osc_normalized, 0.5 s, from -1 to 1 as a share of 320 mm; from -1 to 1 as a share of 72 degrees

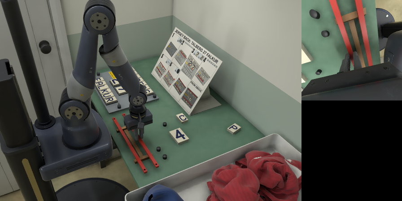R 282 -84 34, 0 0 -100, -100 2 0, 12. Base. Camera -82 -910 925, 36 70 -61, 89 -46 0

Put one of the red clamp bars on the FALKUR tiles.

[0.002, 0.145, 0.135, 0.000, 0.000, 0.000, 0.88, 0.000, 0.000, 0.000]
